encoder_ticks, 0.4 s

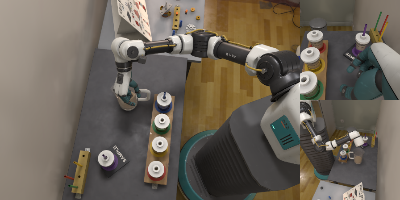R joints 19 51 90 95 -92 -21, 424 -359 226, -32 39 -86, 78 63 0, 14, tips 15 26 124, 15 67 125, 6 44 74, -10 40 66, -22 39 60. Torso joints 444. Base. Camera 509 39 1275, -12 -33 -93, -94 35 0
2265,2627,3069,3124,1006,1814,14,15,26,124,15,67,125,6,44,74,-10,40,66,-22,39,60,444,0,0,2048

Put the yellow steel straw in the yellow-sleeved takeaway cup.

2360,2500,2966,2912,1087,1918,14,15,26,124,15,68,125,6,43,73,-10,40,66,-21,39,60,444,0,0,2048
